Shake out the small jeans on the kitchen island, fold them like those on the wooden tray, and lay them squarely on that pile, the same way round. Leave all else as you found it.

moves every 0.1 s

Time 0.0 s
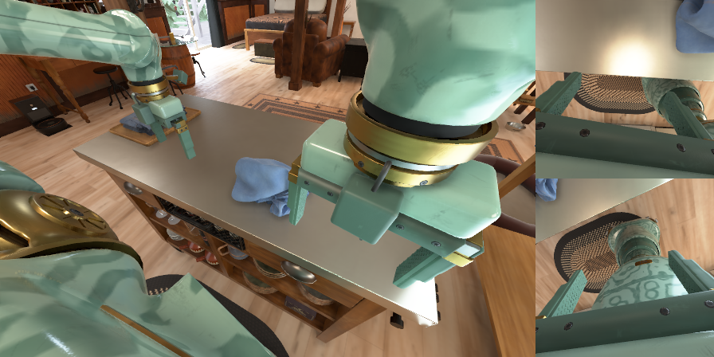C546 R519557279500600500581500441110e581504251 L440575353499600500581501441110e385507303 E536545

R498501500 L497501499
R498501500 L496500500
R496500500500501501500
R494500499499502503500
R491499498498502506500e520505488
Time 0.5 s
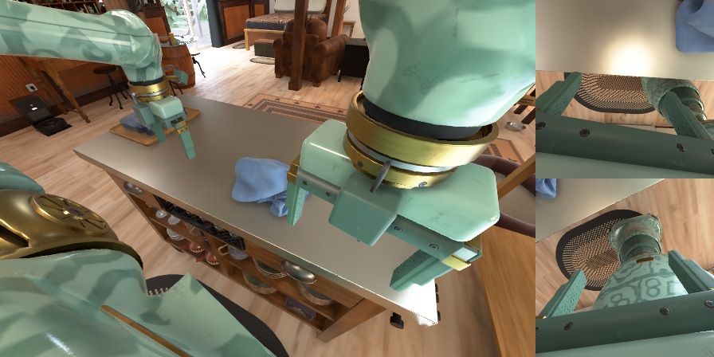C546 R518557278497600499580502440110e582505251 L440575353499600500581501441110e385508303 E536545

R488498496497503509500e522506487
R485496495496505512500e525508486
R482495494495507514500e525509486
R480492494494509517500e526512486
R478488494492510519500e528515486
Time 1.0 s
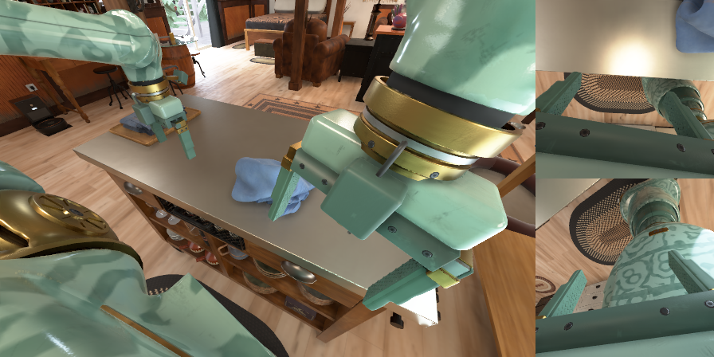C546 R510554275472596492570515430110e586508249 L440575353499600500581501441110e385508303 E536545

R475483494490511522500e528517486
R474478495489513525500e528517484
R474471496487516527500e530519482
R476464498484518529500e531520480
R479458501481519530500e531523480
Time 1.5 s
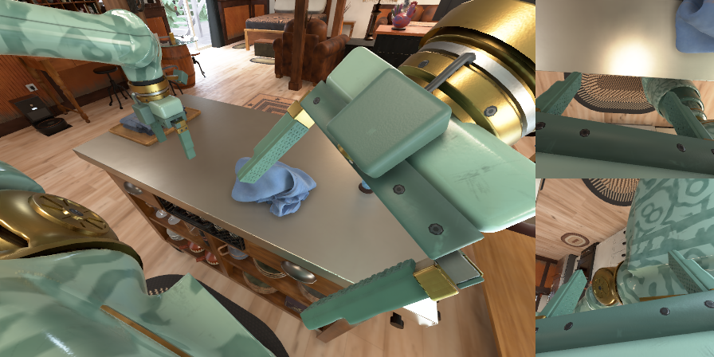C546 R498538273429569486538521410110e594514246 L440575353499600500581501441110e385508303 E536545

R482451504477520532500e528524481
R486449508473520532500e527525480
R490450511468519531500e524524483
R493453514464518530500e521525485
R494459518459516529500e519525487
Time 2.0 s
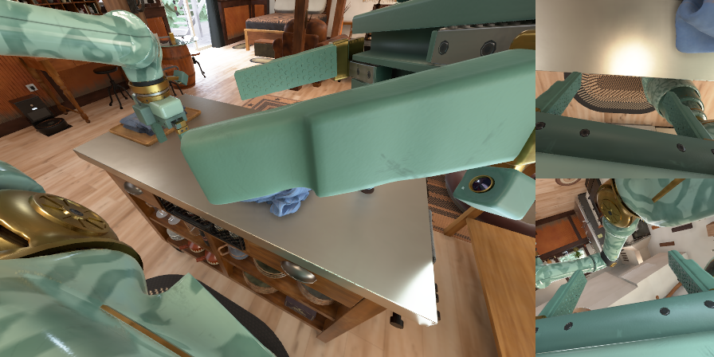C546 R494515278402520493504484401110e601522243 L440575353499600500581501441110e385508303 E536545

R496467522454514527500e516523489
R499475527451513525500e513522491
R503483534447513524500e514523490
R508493541444513524500e514522489
R514504547443514523500
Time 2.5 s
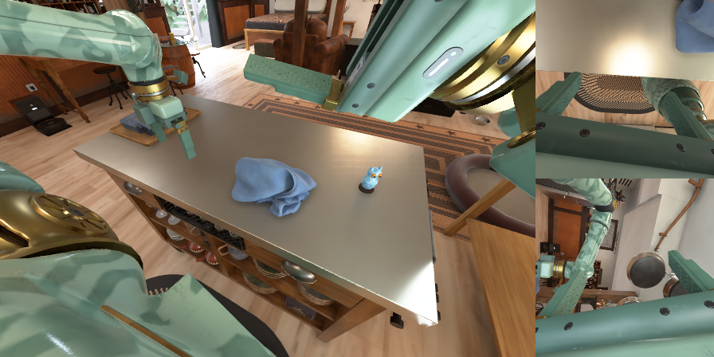C546 R496504296406479525510409461110e603529243 L440575353499600500581501441110e385508303 E536545

R524513553441517523500
R536521557438521524500
R546530554438523525500
R553540546439525526500
R558549535441527526500e519507471
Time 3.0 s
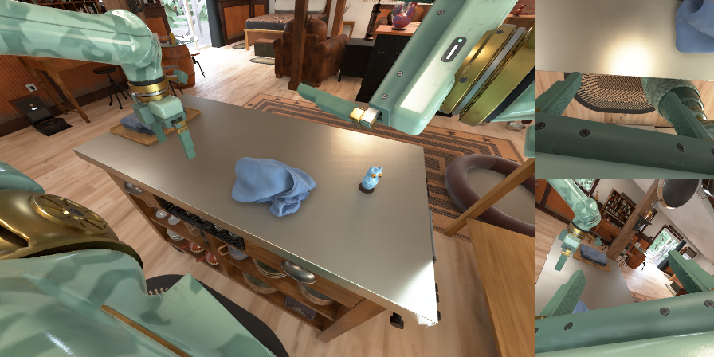C546 R517516321430495571549425544110e607535239 L440575353499600500581501441110e385508303 E536545

R557555519444528525500e519506469
R558559505446529524500e519502466
R559558491450530521500e519503464
R560554477456530517500e519507461
R561550466460529513500e518508458
